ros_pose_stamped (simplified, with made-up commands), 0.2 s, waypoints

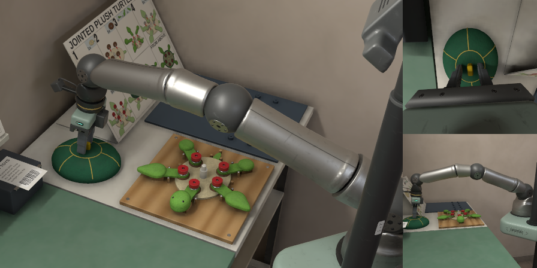R 588 494 54, 8 11 -99, 80 -61 0, 34. Base. Camera -707 787 1104, 72 -34 -61, -38 -92 6
pose: {position: {x: 0.5885, y: 0.4942, z: 0.0541}, orientation: {x: -0.894, y: -0.443, z: -0.062, w: 0.031}}
gripper: {position: 0.0339}
base: {forward: 0.0000, left: 0.0000, turn_left: 0.000}

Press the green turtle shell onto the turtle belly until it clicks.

gripper: {position: 0.0000}
